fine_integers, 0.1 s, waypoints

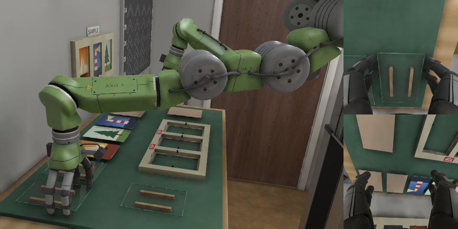R 550 -280 149, 27 5 -96, -17 99 0, 126, tips 18 -74 147, 18 74 147, -18 74 147, -18 -74 147. L 658 341 29, -4 0 -100, 0 100 0, 105, tips 18 60 146, 18 -61 147, -18 -61 147, -18 61 147. Base. Camera 352 924 489, 12 -93 -35, -99 -15 7
55030,-28007,14859,-2457,28504,384,12610,1842,-7391,14664,1842,7377,14669,-1842,7375,14669,-1842,-7374,14670,65753,34062,2933,-34,-31019,-60,10500,1843,6039,14625,1842,-6061,14656,-1842,-6061,14656,-1842,6060,14657,0,0,0

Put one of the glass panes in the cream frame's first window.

55067,-27998,14822,-2457,28503,386,12610,1842,-7381,14668,1842,7362,14674,-1842,7362,14674,-1842,-7362,14674,65774,34077,2926,-163,-31078,52,9486,1842,5339,14625,1842,-5561,14656,-1842,-5561,14656,-1842,5560,14657,66,-20,0
